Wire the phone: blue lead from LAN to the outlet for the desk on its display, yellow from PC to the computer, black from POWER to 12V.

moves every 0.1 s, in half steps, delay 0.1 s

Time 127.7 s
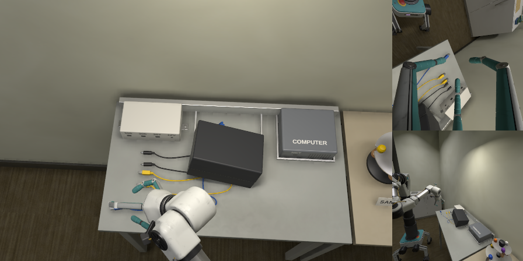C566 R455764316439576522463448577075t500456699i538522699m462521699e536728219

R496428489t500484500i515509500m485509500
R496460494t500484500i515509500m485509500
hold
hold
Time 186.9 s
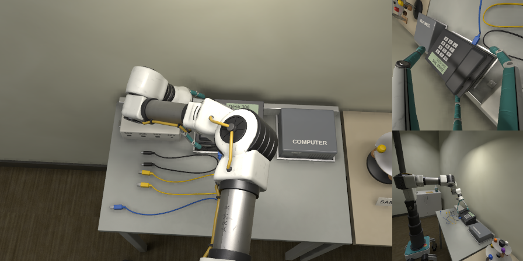C566 R511782387562579503422561511175t500403699i583548699m417548700e524682327

R423400485e462442502
R424400468e467438500
R431404454e480438495
R443416444e490444493
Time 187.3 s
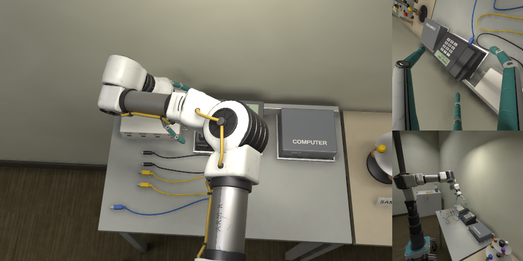C566 R499766384562579503422561511175t500403699i583548699m417548700e519673327

R455430445
R471452459
hold
hold
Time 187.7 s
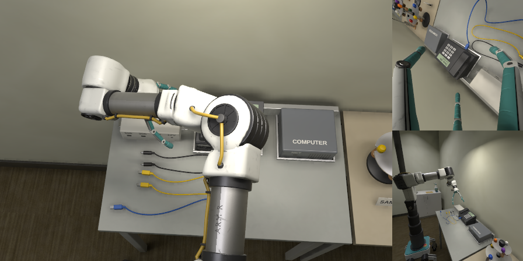C566 R492756377562578503422561511175t500403699i583548699m417548700e518665326

hold
hold
R487498485t500506500i495497500m505497500
R478498472t500512500i490494500m509494500
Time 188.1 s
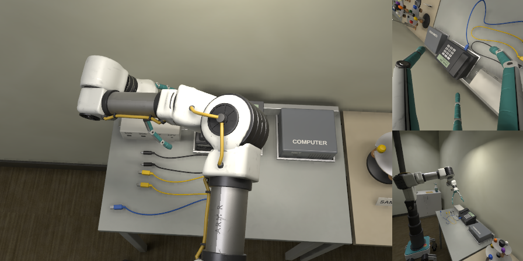C566 R492755376562578503422561511175t500404699i583548699m417548700e518664326

R477498474t500512500i490494500m510494500
Rt500512500i490494500m509495500
Rt500512500i490494500m509495500
R497498496t500512500i490494500m509495500
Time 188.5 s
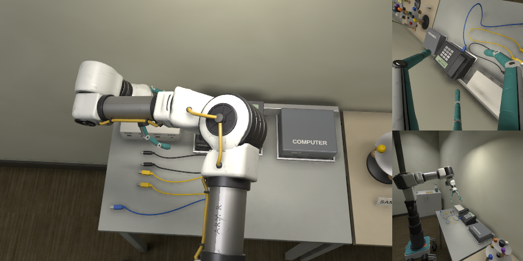C566 R489755373562578503422562511147t500420700i569540700m430540700e517664326

Rt500512500i490494500m509495500
Rt500512500i490494500m509495500
Rt500512500i490494500m509495500 B499502499
Rt500512500i490494500m509495500 B494509497
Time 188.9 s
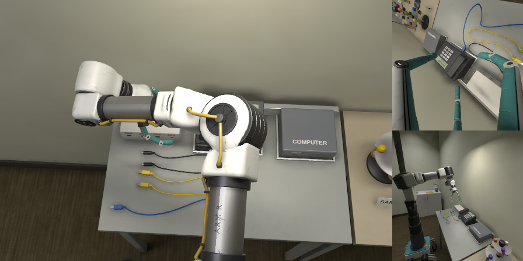C566 R489755372562578503422561511117t500437700i556532700m442534700e517664326

Rt500512500i490494500m509495500 B487520492
Rt500512500i490494500m510494500 B480531487
Rt500512500i490494500m510494500 B475541484
Rt500512500i490494500m510494500 B471548482
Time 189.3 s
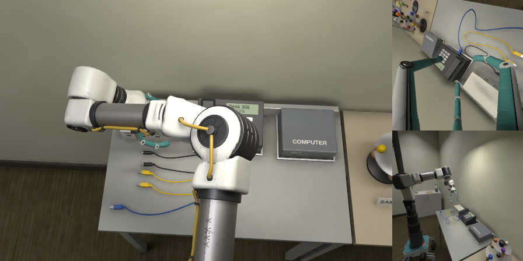C566 R484755366562579501422561513087t500453700i543525700m454527700e510664321

Rt500512500i489494500m510494500 B468552480
Rt500512500i489494500m510494500 B467552479
Rt500512500i489494500m511494500 B468549480
Rt500512500i489494500m511494500 B471544482
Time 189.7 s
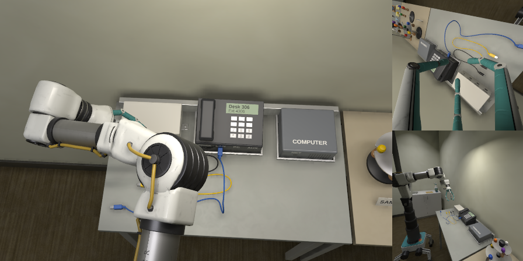C566 R464755355562578497423562518057t500469700i530517700m466519700e490664308

Rt500512500i489494500m511494500 B476537485
Rt500505500i490494500m511493500 B482528488
Rt500504500i495497500m510494500 B489517492
Rt500502500i497498500m505497500
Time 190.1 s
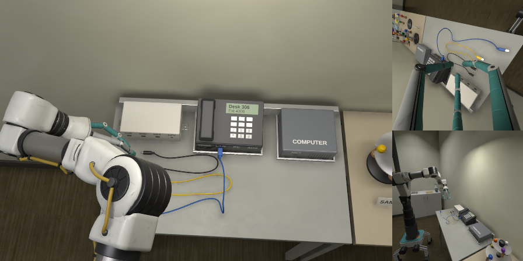C566 R453755347562578494424562521028t500481700i516509700m480511700e477664298

Rt500503499i496498499m503498499
Rt500510497i487493496m511494496
Rt500501500i499500500m501499500
Rt500497501i504502501
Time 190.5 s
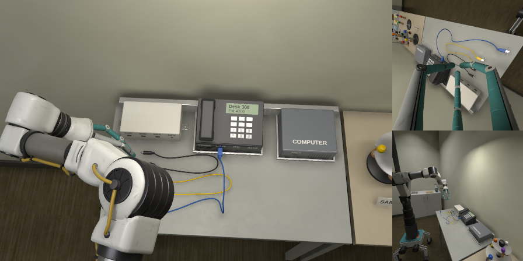C566 R455756347562579494424561521009t500489698i508505697m490506698e477664296

hold
hold
hold
hold
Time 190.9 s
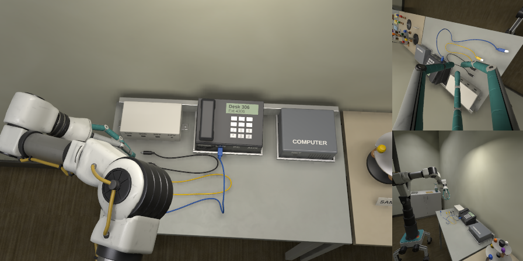C566 R454755347562578494424561521020t500483699i514508699m486508700e475664297

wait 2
R496500498
R492506494498500504500
R483516490497500510500
R473530483494500517500e522532500
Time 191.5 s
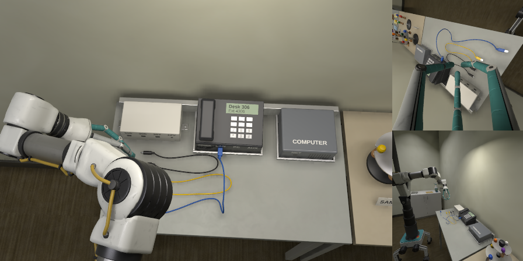C566 R454756346561579494424561521020t500483699i514508699m486508700e475664297

R463542476491500524500e531550499
R453554469489500532500e540570499
R445560462488502539500e549578495
R437562456486504547500e557590487
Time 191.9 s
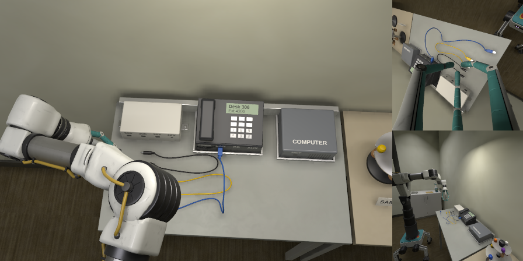C566 R448763343551585490417552518021t500483699i514508699m486508700e480670297

R434562453487506551500e566602478
R432558452487508556500e567612472
R436552454489512561500e572620461
R443544457490516562500e573628449
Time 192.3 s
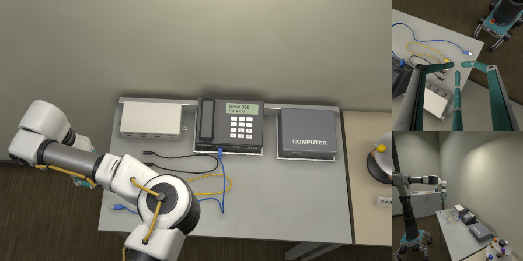C566 R436774335526595482406529518021t500483699i514508699m485508700e490686294

R454536462492520563500e576630434
R469528467493524561500e576628421
R486520473494528559500e572624410
R505516480496532556500e571616399
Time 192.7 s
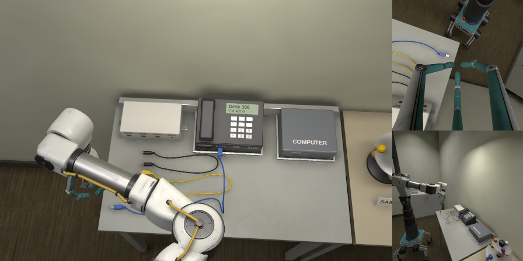C566 R425781328489597477404496527021t500483699i514508699m485508700e502707285

R525514485500536551500e567608388
R544512488501538545500e563596382
R561510489504538537500e557586376
R573510491505536531500e552572377
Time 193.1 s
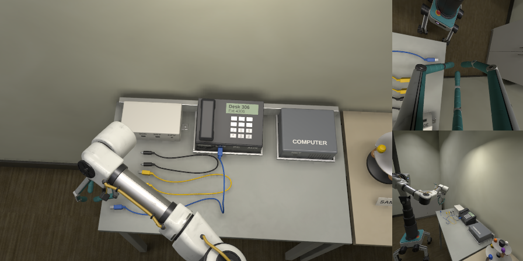C566 R426783326457588481416469544021t500483699i514508699m485508700e513725267

R583510489506536525500e546558380
R586510488506534520500e542544385
R587508486506532516500e537532391
R583506484506528512500e531522402
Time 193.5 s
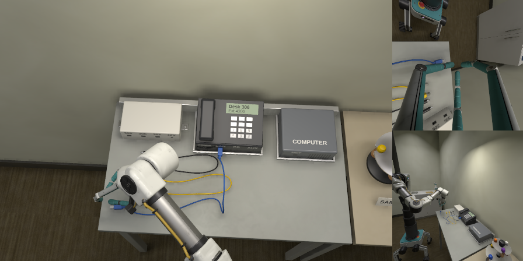C566 R438784325441580494433455559021t500483699i514508699m485508700e522736248

R577504483505524507500e526514413
R568504484505520504500e522508426
R555502487505516503500e518504440
R540500490504512502500e514502456
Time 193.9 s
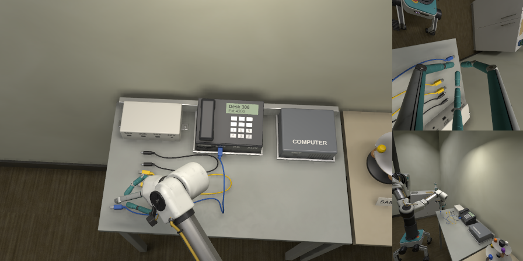C566 R451785324436577506445449567021t500483699i514508699m485508700e526739233

R526500492e509500471
R512498494500504500500
hold
hold
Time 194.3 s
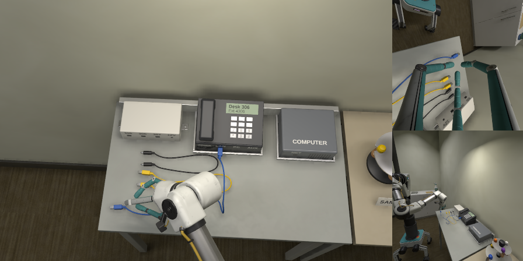C566 R457786323436576510449448569021t500483699i514508699m485508700e528739227

hold
R483516494505506494500
R465536490511512487500
R442556481515518483500
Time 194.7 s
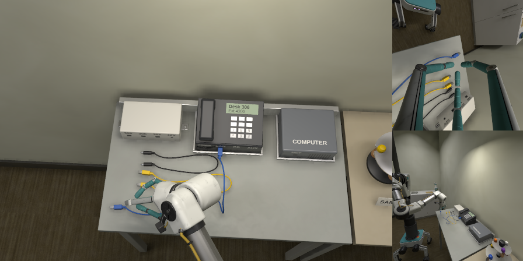C566 R456787323437577512450448569021t500483699i514508699m485508700e528739226

R432566481518522480500
R429568482518520482500
R436562485516518485500
R450550489511512490500
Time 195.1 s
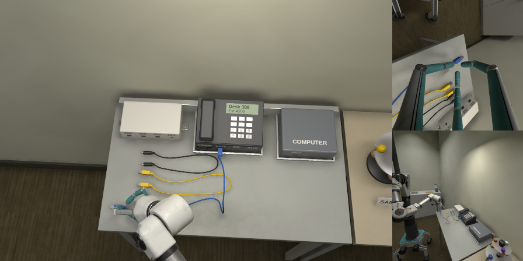C566 R447798321448581526452447570021t500483699i514508699m485508700e524746220

R463540493
R478526496504504497500
R489516499
R496508503
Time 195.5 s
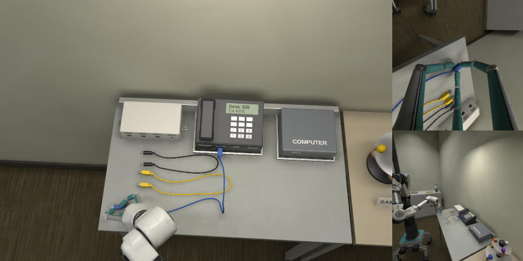C566 R442805320452582531453446570021t500483699i514508699m485508700e519752217

R497504505
R497502507
R497502507498500499500
R497504507492500498500
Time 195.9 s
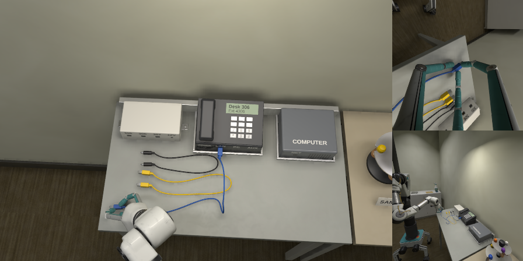C566 R442805321452582532454445570020t500483699i514508699m487509699e519752217

R496504509483500499500
R497506510472500498500m498497500
R497506510462500500500m499495500
R499502511459498502500
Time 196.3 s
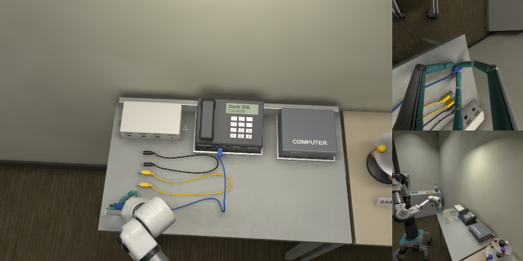C566 R442807322453585524453453575022t500483699i514508699m485510700e518752222

R500500513459498507500
R502502510462496515500m501500500
R505502509468498525500
R507504503479498534500t500498501m501501500
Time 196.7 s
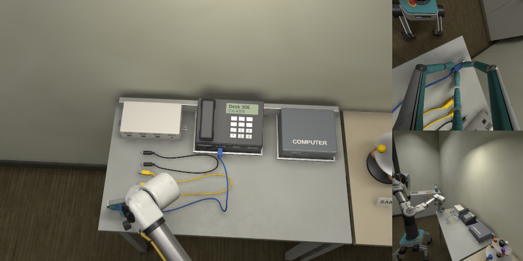C566 R442807323448585503454469583020t500484699i514508699m484508700e515751235

R508504502489500537500
R504504500497500530500
Rt500498501
hold
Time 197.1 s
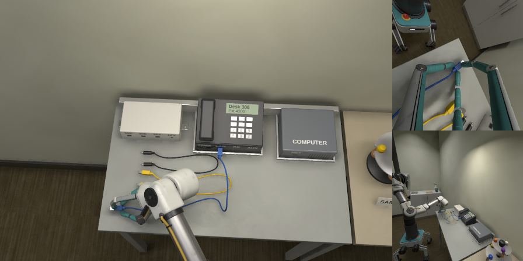C566 R442807323433574497460467585020t500484699i514508699m486508700e514751236

hold
hold
R494500499
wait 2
Ri493496500
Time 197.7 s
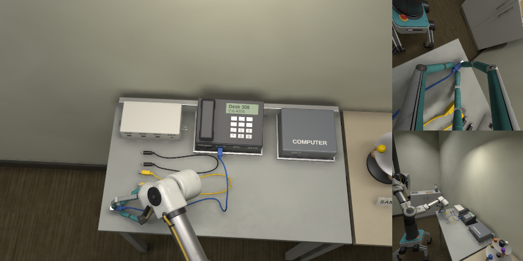C566 R442807323432573497460466585020t500484700i514508699m485508700e514751236

hold
hold
hold
hold
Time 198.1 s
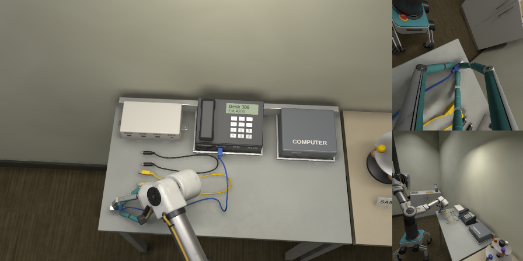C566 R442807323432573497460466585016t500484700i508505699m485508700e514751236

hold
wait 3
Rt500507500m508496500
Rt500506501
R496500498m508495499
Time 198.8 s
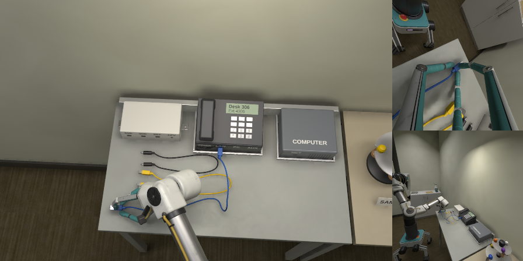C566 R442807323432573497460466585014t500485700i508504699m487508700e514751236

Rm509492498
R496500498t500502500i498499500
hold
Ri497499500
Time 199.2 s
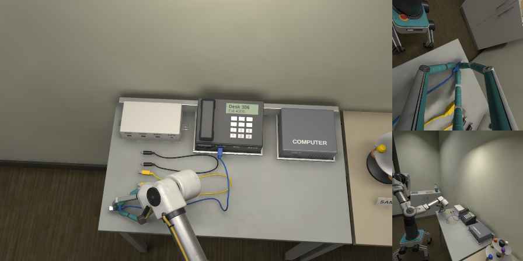C566 R442807323432573498460466585011t500487701i508504700m489508702e514751236

hold
hold
Rt500516495m512489495
Ri497500499
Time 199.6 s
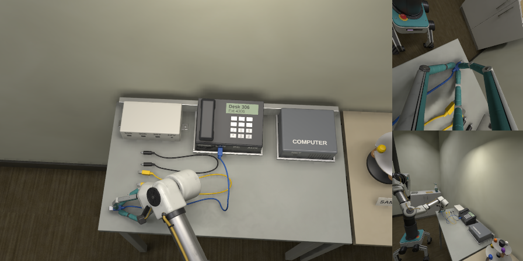C566 R442807323432573498460466585011t500487701i507504700m489508702e514751236

Rt500516494i497499498
Rt500516494i497497497
Ri497495497
Rt500516494i497494497
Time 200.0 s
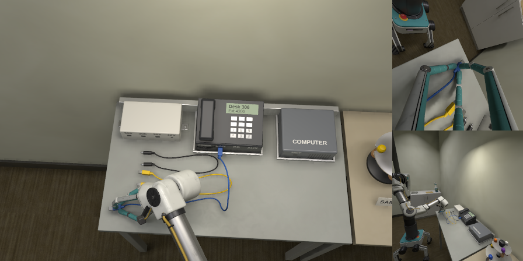C566 R442807323432573498460466585010t500491700i507506699m490511702e514751236

hold
hold
hold
hold
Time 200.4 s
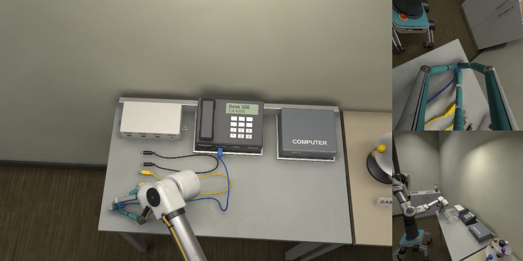C566 R442807323432573498460466585008t500492700i508504698m490512703e514751236

hold
R498500499
hold
hold
R497494501t500512496i499501503
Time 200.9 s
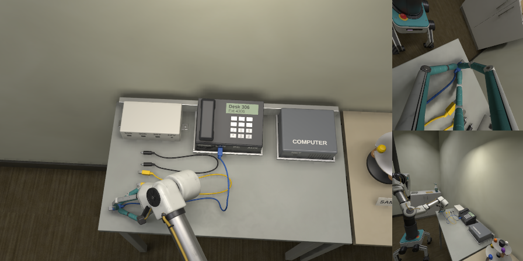C566 R442808323432573498460466585009t500492700i508503698m490512703e514751236

R496486498500502500500t500516494i496500502
R497470496500512500500i494500502
R499456493500524500500i495500501
R501450494502536501500t500516494i496499500
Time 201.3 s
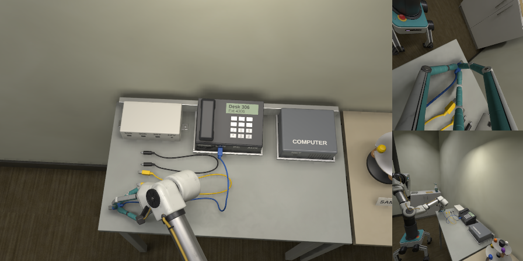C566 R442805323432573500463466586008t500494699i507506701m488513703e515751235

R504452495502542501500i497497498
R505460503502546501500
R505466509502548501500
R506474512502548501500
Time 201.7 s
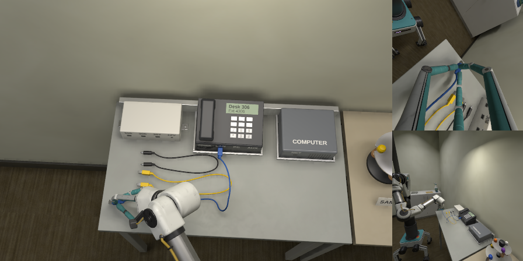C566 R443798324434573517485465592009t500495699i506507700m487513703e519750226

R507476514502548501500
R507480517504550502500
R506482520504550502500
R505486522504550502500
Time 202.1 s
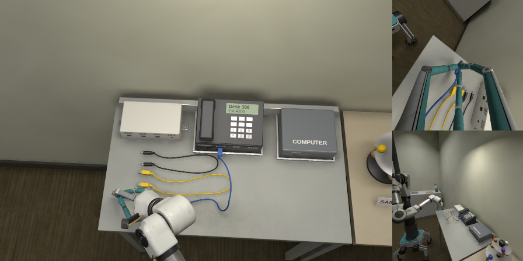C566 R445794328441572535511464593009t500495699i506507700m487513703e519752218

R505488522502548501500
R504492524502548501500
R505492527502550501500e442548477
R506494529502550501500
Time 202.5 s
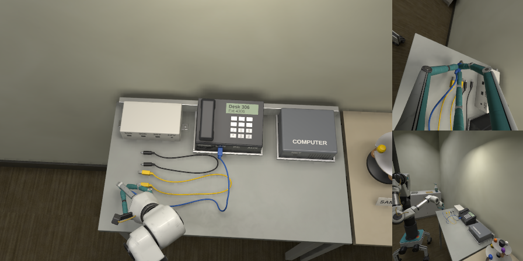C566 R447793333452572551536463586009t500495699i506507700m487513703e514757213

R505496531504550502500
R505500531502550501500
R504502533502550501500
R504502537503550499500
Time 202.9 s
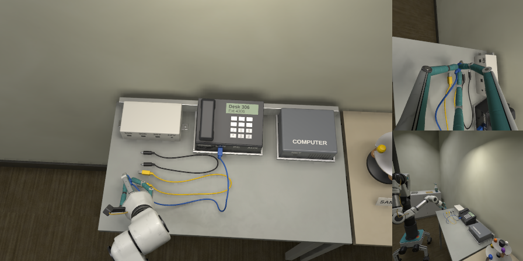C566 R449793339467571563559463572009t500495699i506507700m487513703e502766211

R504506537503550499500
R502508541503550499500
R503510544503550499500
R504512548503548499500
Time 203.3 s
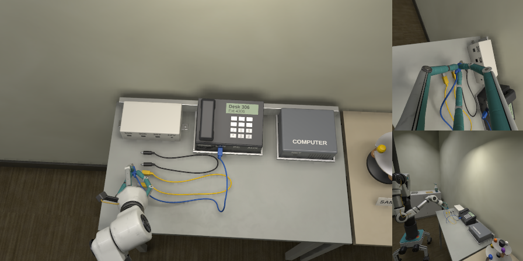C566 R452794347486570570577463552009t500495699i506507700m487513703e487774213

R504514551502548501500
R505518560502546501500
R505524564502544501500
R503526563503532499500e441500554
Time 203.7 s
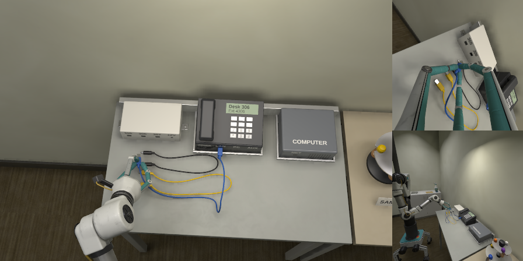C566 R454797356505570572588463530009t500495699i506507700m487513703e470778220

R503524555503522499500
R501514534
R501506516
hold
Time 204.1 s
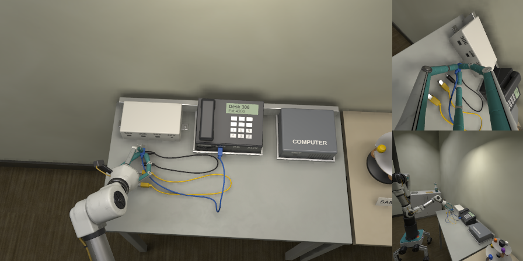C566 R455801364514569571591463518009t500495699i506507700m487513703e462778228

hold
hold
hold
R496498500506500492500
R492500503512498484500
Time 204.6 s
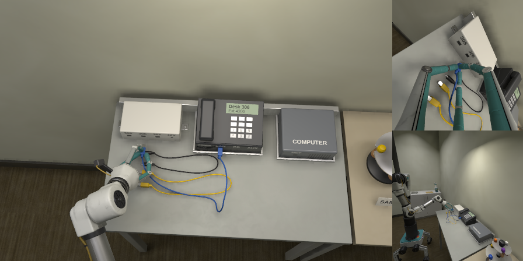C566 R455801365514569571591463518009t500495699i506507700m487513703e461778228

R491500505518498477500
R489500508518498476500
R492500512518498477500
R490500515516498481500
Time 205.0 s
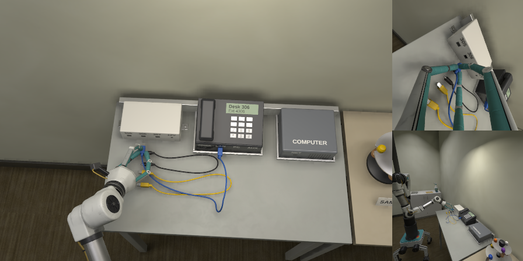C566 R455801366520561576587452515009t500495699i506507700m487513703e460778225

R495500511511498487500
R495498506
hold
hold
